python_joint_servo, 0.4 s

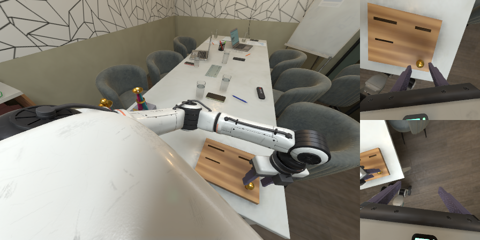R joints 113 58 -94 92 -77 105 -145, 465 -344 342, 0 0 -100, 0 -100 0, 128. L joints 63 6 -74 85 62 -100 117, 432 -25 99, 0 0 -100, 69 -72 0, 58. Torso joints 378. Base. Head 48 47. Camera 123 60 597, 46 51 -73, 75 -67 0
right.servo_j([1.970, 1.016, -1.647, 1.605, -1.348, 1.826, -2.531])
right.gripper.move(0.128)
left.servo_j([1.101, 0.101, -1.288, 1.490, 1.078, -1.743, 2.043])
left.gripper.move(0.058)
torso.move(0.378)
base.move(0.000, 0.000, 0.000)
head.move(0.842, 0.817)

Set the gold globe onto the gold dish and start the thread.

right.servo_j([1.969, 1.017, -1.647, 1.605, -1.348, 1.825, -2.531])
left.servo_j([1.052, 0.105, -1.340, 1.445, 1.038, -1.648, 2.019])
